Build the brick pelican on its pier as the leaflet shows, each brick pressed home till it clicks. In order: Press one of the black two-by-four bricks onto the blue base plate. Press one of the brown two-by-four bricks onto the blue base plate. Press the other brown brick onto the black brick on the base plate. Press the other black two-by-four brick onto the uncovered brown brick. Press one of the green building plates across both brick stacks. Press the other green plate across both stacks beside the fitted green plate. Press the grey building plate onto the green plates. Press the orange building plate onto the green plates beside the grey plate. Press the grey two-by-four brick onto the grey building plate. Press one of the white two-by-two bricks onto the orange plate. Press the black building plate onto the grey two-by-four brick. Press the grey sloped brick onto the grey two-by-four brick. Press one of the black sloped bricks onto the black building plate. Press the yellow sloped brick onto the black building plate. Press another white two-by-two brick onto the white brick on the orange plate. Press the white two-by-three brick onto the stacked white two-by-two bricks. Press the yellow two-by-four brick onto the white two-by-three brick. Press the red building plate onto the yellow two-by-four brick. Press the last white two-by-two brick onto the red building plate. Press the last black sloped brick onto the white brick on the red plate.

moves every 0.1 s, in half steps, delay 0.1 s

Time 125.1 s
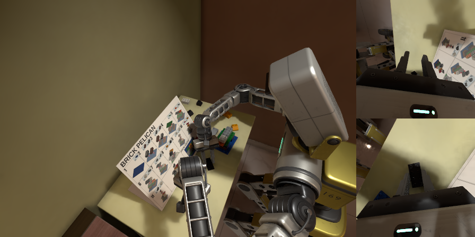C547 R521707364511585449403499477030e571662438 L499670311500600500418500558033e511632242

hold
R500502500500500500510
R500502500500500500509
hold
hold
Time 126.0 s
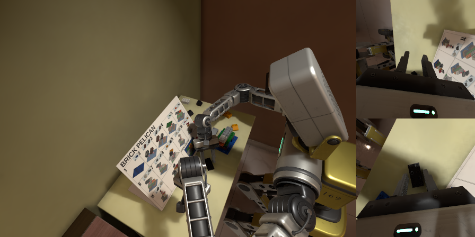C547 R521706364509586449402499480039e571661438 L499670311500600500418500558033e511632242

R494492501518550500540
R494492503520558500540
R496492502520560498540
R498492504521562494514
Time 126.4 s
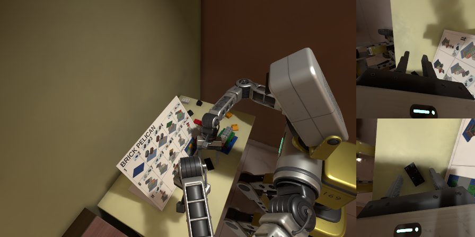C547 R520704365492592461401499516079e572656440 L499670311500600500418500558033e511632242

R498494502521562490500
R500494502519562490500
R500494502517562488500
R502494502515562485500
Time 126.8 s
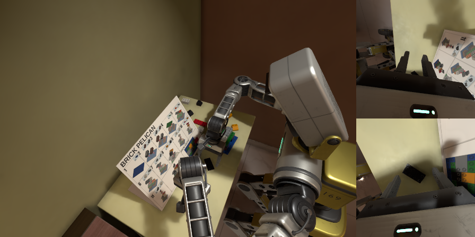C547 R519702365485597480418499558083e568649437 L499670311500600500418500558033e511632242

R502492500514562483500
R504492498512560483500
R504492498510554483500
R506494499507546485500
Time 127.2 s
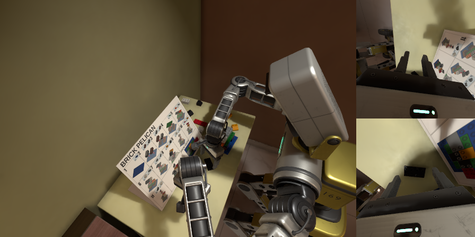C547 R520701365491600495451500587083e562644431 L499670311500600500418500558033e511632242

R504494498505538488500
R502496498503530490500
R502498498503518492500
R502498498502508496500
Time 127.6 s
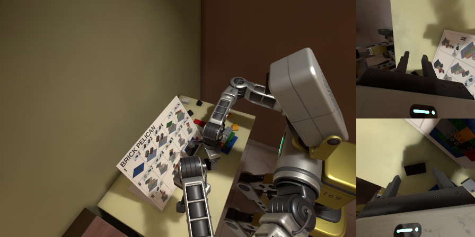C547 R521700365499600500475500597083e559643427 L499670311500600500418500558033e511632242

R502500498500502500500
R500500500
hold
R500508500
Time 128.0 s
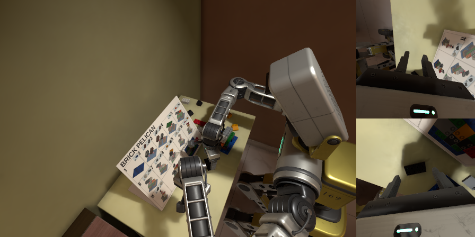C547 R521699365500600500477500597083e559643426 L499670311500600500418500558033e511632242

R500524500
R500536500
R500538500
R500530498
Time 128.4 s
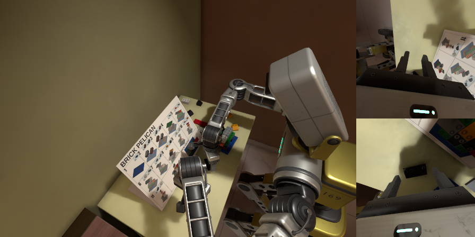C547 R521705365500600500477500597083e559645426 L499670311500600500418500558033e511632242

R500522500
R500514500
R500508500
hold
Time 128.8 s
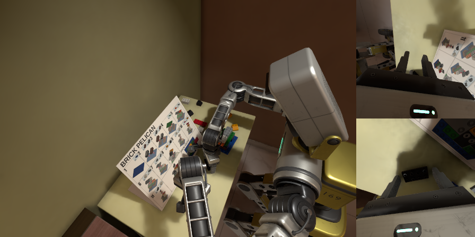C547 R521709364500600500477500597083e559648426 L499670311500600500418500558033e511632242

hold
R500500500500500500460
R500500500500500500460
R500500500500500500460
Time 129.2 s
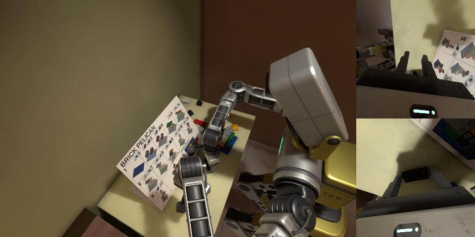C547 R521709364500600500477500597064e559648426 L499670311500600500418500558033e511632242

R500500500500500500490
R500500500500500500490
R500500500500500500490
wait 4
R500486500500498500500
R500468502500494500500
R504442504500484500500
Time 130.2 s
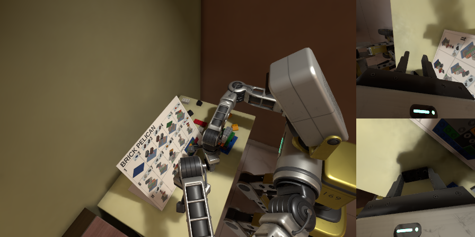C547 R521708364500600500476500597063e559647426 L499670311500600500418500558033e511632242

R509422511500476500500
R520410526500466500500
R532414543500462500500
R547434559500458498500
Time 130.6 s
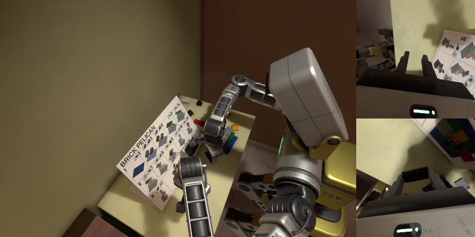C547 R523693367499600500460500592063e561640429 L499670311500600500418500558033e511632242

R557458574500458498500
R562482582500458498500
R564498584500460500500e584502568
R559508576500464500500
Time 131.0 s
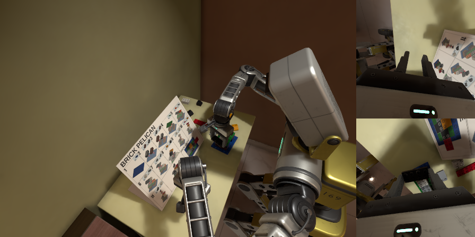C547 R534683382500600500434500575063e574636442 L499670311500600500418500558033e511632242

R548512563500472498500
R532518541502482498500
R518518524502490500500
R507512509500494500500
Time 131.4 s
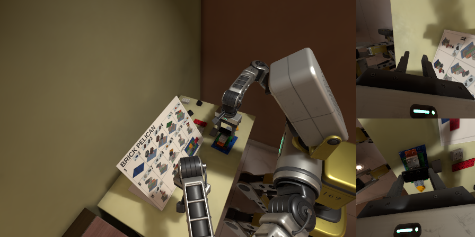C547 R544685395500600500420500560063e588638452 L499670311500600500418500558033e511632242

hold
hold
hold
hold
R500504500
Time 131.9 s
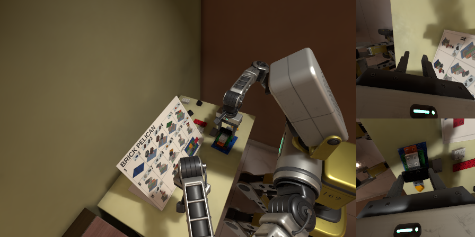C547 R545687396500600500418500558063e590639453 L499670311500600500418500558033e511632242

R500510500500502500500
R500512500
R500512500
hold
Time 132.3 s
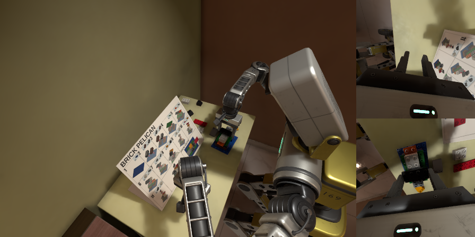C547 R545689396500600500419500558063e590640453 L499670311500600500418500558033e511632242

hold
hold
R500508500
R500516500
R500522500
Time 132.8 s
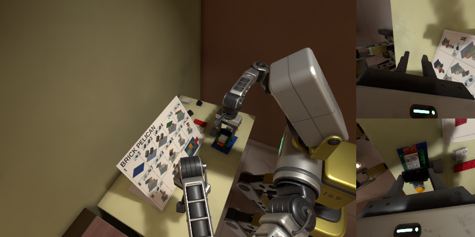C547 R545690396500600500419500559063e590641453 L499670311500600500418500558033e511632242

R500526500500500498500
R500530500500500496500
R500532500
R500534500500500500500
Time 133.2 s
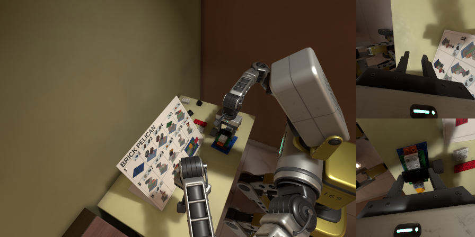C547 R545690396500600500419500559063e590641453 L499670311500600500418500558033e511632242

R502530500500500504500
R502516500
R502502500500500498500
R502500500
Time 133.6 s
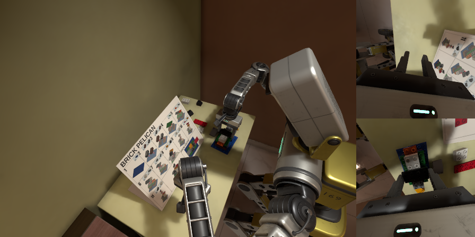C547 R545690396498600500419499559063e590641453 L499670311500600500418500558033e511632242

hold
R500500500
R500500500500500498500
R500500500500500498510
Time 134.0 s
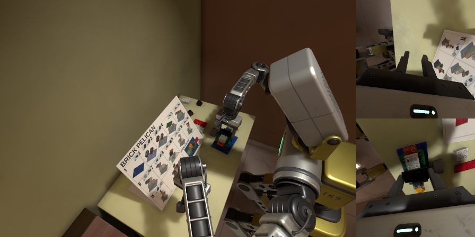C547 R545690396499600500419499559063e590641453 L499670311500600500418500558033e511632242

R500500500500500498509
R500498500
R500488500
R498476502500506500500
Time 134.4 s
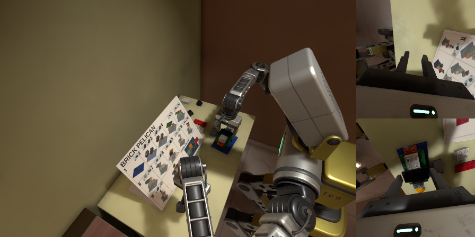C547 R545690396500600500419500558072e590641453 L499670311500600500418500558033e511632242

R495474508500526500500
R493478511500546500482
R488484517500558502500
R488490521500564500500
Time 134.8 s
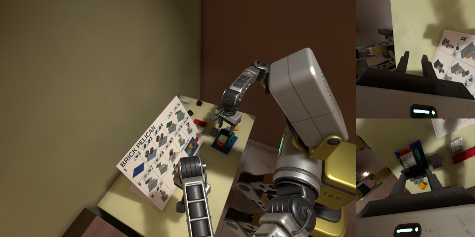C547 R544685398500600500434500575054e590639453 L499670311500600500418500558033e511632242

R486494523500566500500e506488501
R486496523500566500500e506488501
R486496521500566500500e508490503
R488500521500566500500
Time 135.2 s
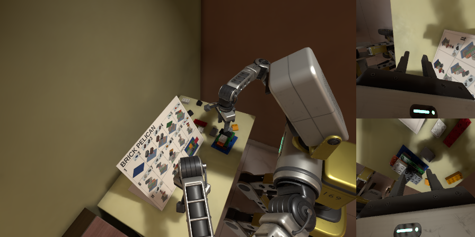C547 R541683403500600500477500597054e592637454 L499670311500600500418500558033e511632242

R486500521502566500500
R486500521502566500500
R488502519500566500500
R488504519500566500500
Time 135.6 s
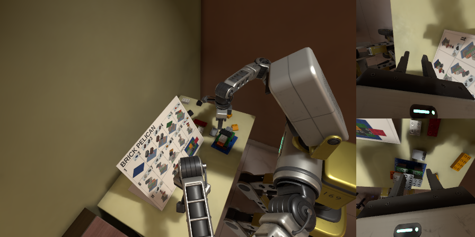C547 R538683407500600500525500597054e592636454 L499670311500600500418500558033e511632242

R488506519500566500500
R488508517500564500500
R490510517500564500500
R490514517500566500500
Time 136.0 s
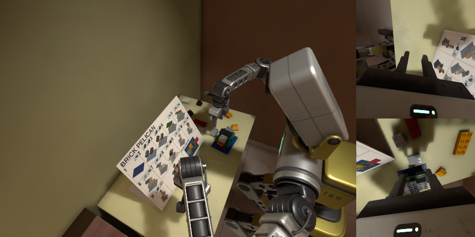C547 R536685411500600500567500574054e593636454 L499670311500600500418500558033e511632242

R491516515500566500500
R491518513500566500500
R493520509500566500500e500502500
R495522510500566500500e502498500
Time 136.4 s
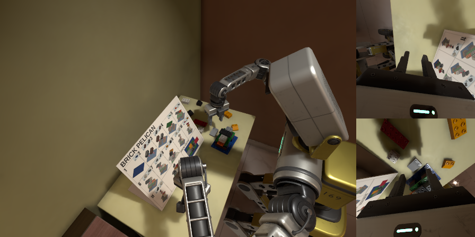C547 R534688414500600500594500534054e593637454 L499670311500600500418500558033e511632242

R495524508502566500500
R495524506502566500500
R498526504500566500500
R498526504500562500500
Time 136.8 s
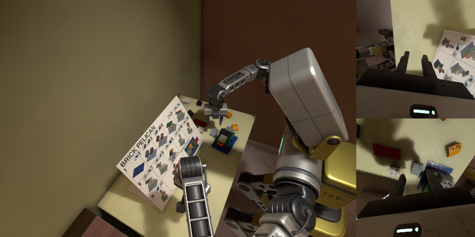C547 R533693415500600500599500486054e593638454 L499670311500600500418500558033e511632242

R500524502500554500500
R500520500500544502500
R500516500500536500500
R500512502500528500500
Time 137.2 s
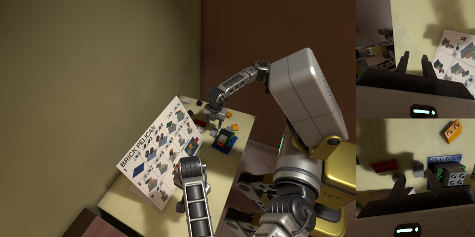C547 R533698416500600500587500451054e594640455 L499670311500600500418500558033e511632242

R498508500500516500500
R500504500
R500500500
hold
R500502500500498500510
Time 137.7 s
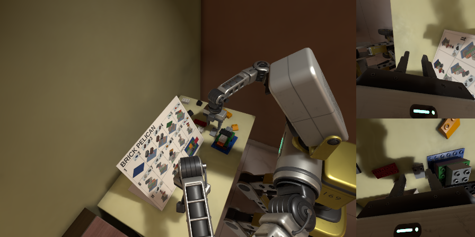C547 R533700416500600500581500442054e593641455 L499670311500600500418500558033e511632242

R498514500
R496528502
R494534501
R496532502
